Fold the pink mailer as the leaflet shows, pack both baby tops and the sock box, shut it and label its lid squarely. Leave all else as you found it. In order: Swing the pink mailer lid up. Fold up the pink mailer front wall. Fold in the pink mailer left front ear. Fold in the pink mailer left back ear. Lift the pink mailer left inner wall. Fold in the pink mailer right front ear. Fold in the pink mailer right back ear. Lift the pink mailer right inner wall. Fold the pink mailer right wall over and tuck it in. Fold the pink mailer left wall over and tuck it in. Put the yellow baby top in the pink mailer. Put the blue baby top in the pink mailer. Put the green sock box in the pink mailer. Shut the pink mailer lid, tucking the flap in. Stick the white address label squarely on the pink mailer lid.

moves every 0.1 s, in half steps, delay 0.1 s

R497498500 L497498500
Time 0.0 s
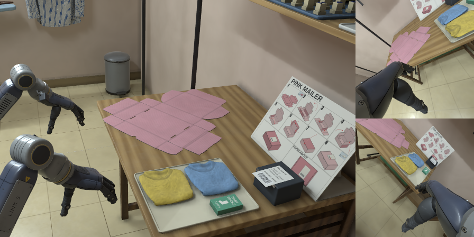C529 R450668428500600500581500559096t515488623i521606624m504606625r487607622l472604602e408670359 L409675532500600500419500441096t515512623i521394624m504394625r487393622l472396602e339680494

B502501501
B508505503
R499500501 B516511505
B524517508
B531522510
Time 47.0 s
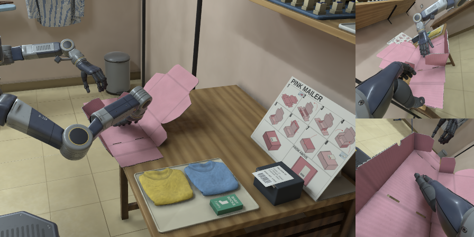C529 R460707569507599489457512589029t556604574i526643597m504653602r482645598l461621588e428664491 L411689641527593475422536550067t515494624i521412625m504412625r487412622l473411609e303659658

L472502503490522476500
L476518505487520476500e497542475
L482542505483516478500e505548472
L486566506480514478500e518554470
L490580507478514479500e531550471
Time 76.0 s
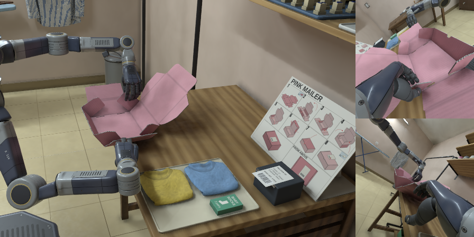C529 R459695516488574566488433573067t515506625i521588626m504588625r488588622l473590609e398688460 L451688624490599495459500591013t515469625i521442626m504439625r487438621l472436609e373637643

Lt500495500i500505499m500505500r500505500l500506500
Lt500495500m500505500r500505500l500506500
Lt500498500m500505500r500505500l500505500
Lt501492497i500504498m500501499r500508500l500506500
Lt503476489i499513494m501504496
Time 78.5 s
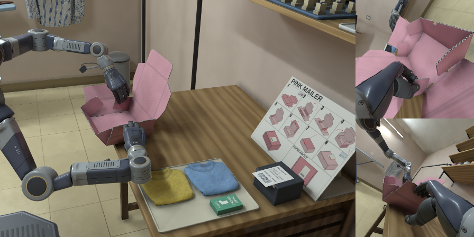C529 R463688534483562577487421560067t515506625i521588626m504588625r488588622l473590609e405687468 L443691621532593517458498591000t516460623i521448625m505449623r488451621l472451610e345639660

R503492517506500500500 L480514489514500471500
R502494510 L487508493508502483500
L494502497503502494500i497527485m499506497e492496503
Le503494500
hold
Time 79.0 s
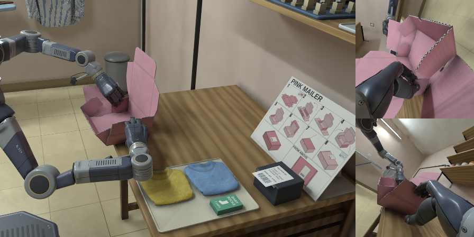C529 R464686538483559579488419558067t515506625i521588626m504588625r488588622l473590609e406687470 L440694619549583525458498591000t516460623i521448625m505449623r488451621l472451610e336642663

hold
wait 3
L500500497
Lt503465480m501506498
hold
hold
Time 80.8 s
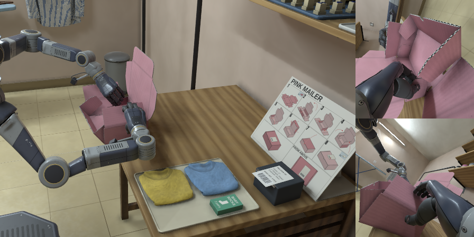C529 R458685565473558577481419555067t515506625i521587625m504588625r488588622l473590609e411686481 L440694619549583525458498591000t517460623i521447626m504450624r488453620l472451610e336641663

R490508513470490488500e530466495
R490510510470490488500i500500501
R492510506470492488500
R492508506472492489500m500498501
R494506503482494493500i500499500
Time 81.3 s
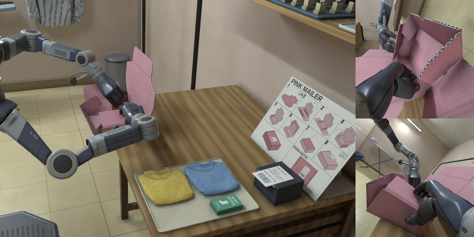C529 R456687567474578558468437571068t515506625i521589626m504590625r488588622l473590609e418678481 L440694619549583525458498591000t517460623i521447626m504450624r488453620l472451610e336641663

hold
Lt501465480i497529483r500501500
R496502499499500499500m501496500
hold
hold
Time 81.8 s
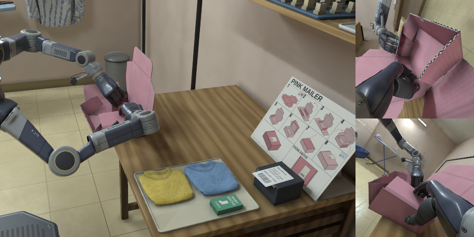C529 R456688567476583551464444574068t515506625i521588626m503589625r488588622l473590609e420676481 L440694619549583525458498591000t516460623i521447626m504450624r488453621l472451610e336641663

R499504499m501496500
Lt499478490i498519491m500503498
Lt500496499i500503499m500501500r500501500
Lt500501500i500499500m500499500r500499500l500499500
Rm501495501 Lt500502500i499497500m500497500r500497500l500497500
Lt500502500i500497500m500496500r500495500l500496500
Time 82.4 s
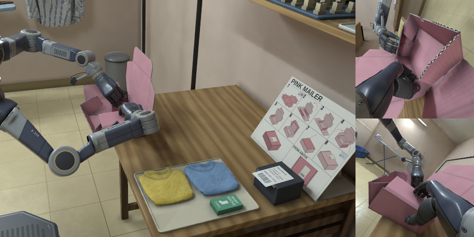C529 R456688567476583551464444574068t515506625i521588626m504589625r488588622l473590609e420676481 L440694619549583525458498591000t517462624i522446626m504449624r488452621l472451610e336641663

Lt499505499i500492499m500492500r500492500l500492500
Rm501494500 Lt499515500i500485500m500486501r500481501l500479500
Lt499519501i500481500m500484501r500478501l500480500
Lt499515501i500487500m500484501
Lt499507500r500491500l501491499
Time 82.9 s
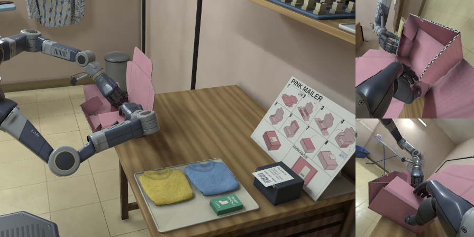C529 R456688567476583551464444574068t515506625i521588626m504589626r488588622l473590609e420676481 L440694619549583525459498591029t516476624i521430626m504434625r488433622l472431610e336641663

Lt500501500
Rm501494499
Rm501493499
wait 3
Rm500494500 L497496497
L491486494
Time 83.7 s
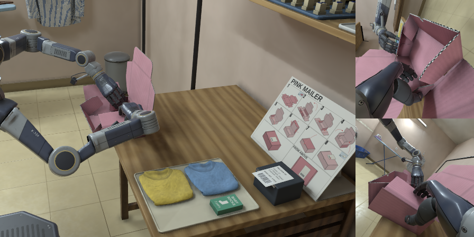C529 R456688568476583551464444574067t515506625i521588626m505588625r488588622l473590609e420676481 L440694619549583525458498591043t515482624i521424625m504424626r488424622l473422609e336641663

L484476493
L480468492
L474464489
L464460485500500497500
L452464484501500496500e462472508
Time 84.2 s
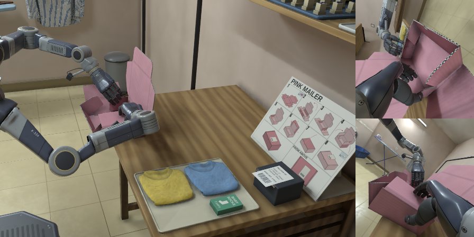C529 R456688567476583551464444574067t515506625i521588626m504588625r488588622l473590609e420676481 L436687617550583525459498591043t515482624i521424625m504424626r488424622l473422609e333638664

L438478484503500491500e446480507
L430488486503500489500e434488505
Re500504503 L429492484501500490500e431498503
Rm500495501 L429492484503500491500e429504498
L430492486504500490500e428502494
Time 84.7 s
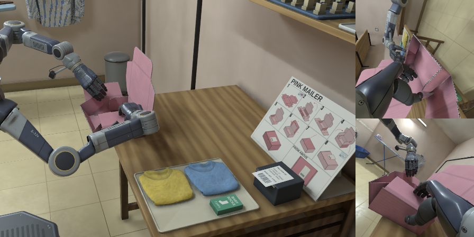C529 R456688567476583551464444574067t515506625i521588626m504588625r488588622l473590609e420676481 L420681613556579526458499591043t515482624i521424625m504424626r488424622l473422609e317633665

L443500490503500491500
L477518498501500496500
L511534508500500497500
L530542515
L529538514
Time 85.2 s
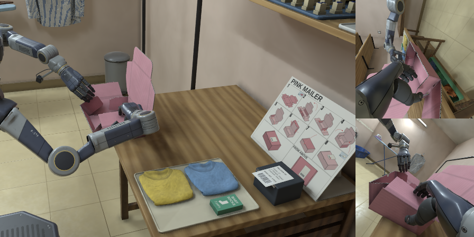C529 R456688567476583551464444574067t515506625i521588626m504587626r488588622l473590609e420676481 L410684612561574528458500591043t515482624i521424625m504424626r488424622l473422609e305637664

Rm500496499 L514520505
hold
hold
L501498496t500494500i500505500m500505500r500505500l500506500
Rm500497500 L501498493
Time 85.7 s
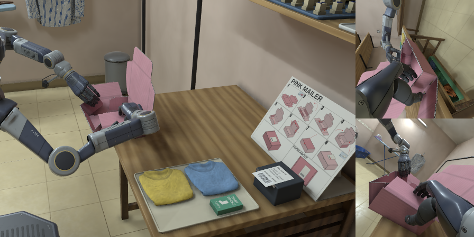C529 R456688567476583551464444574067t515506625i521588626m504587625r488588622l473590609e420676481 L414689614561574528458500591042t515482624i521425625m504424626r488424622l473422609e308641664

Lt500494500i500505500m500506500r500505500l500506500
L500500497t500495500i500505500m500506500r500505500l500505500
Lt500496500i500505500m500506500r500505500l500505500
Lt500496500i500505500m500506500r500505500l500505500
Lt500495500i500505500m500506500r500505500l500505500
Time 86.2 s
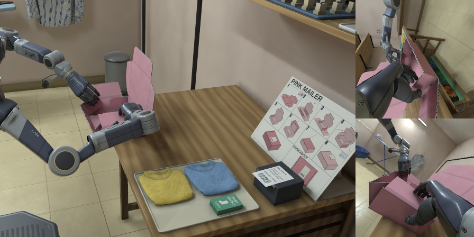C529 R456688567476583551464444574067t515506625i521588626m504588625r488588622l473590609e420676481 L415689613561574528458500591024t515473625i521433625m504434626r488433622l473432609e309641664

Lt499495500i500505500m500506500r500505500l500505500
Lt499495500i500506500m500506500r500505500l500504500
Lt500495500i500506500m500506500r500505500l500504500
Lt500495500i500506500m500506500r500505500l500504500
Lt500495500i500506500m500506500r500505500l500504500
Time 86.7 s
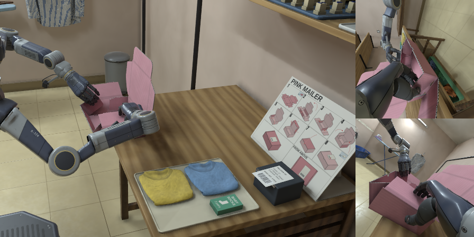C529 R456688567476583551464444574067t515506625i521588626m504588625r488588622l473590609e420676481 L415689613561574528458500591008t515466625i521442626m504444626r488441622l472439609e309641664

Rm500497501 Lt500495500i500506500m500505500r500505500l500505500
Lt500494500i500505500r500505500l500505500
Lt501491497i499505498m501503498r500508500l500509500
Lt503476489i499512494m501507496
Rm500498500 Lt505463478i498519489m501511493r501507497
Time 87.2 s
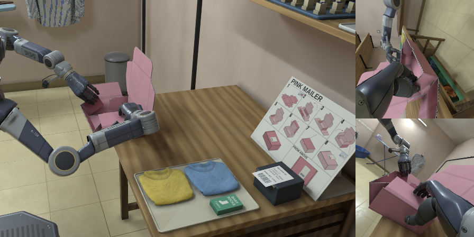C529 R456688567476583551464444574067t515506625i521588626m504588626r488588622l473590609e420676481 L415689613561574528458500591000t515462625i521448626m504448626r488449622l472449609e309641664

Lt506460476i498521489m501512493r501507496
Lm501512493
Lt505461477i498521489r501506497
hold
hold
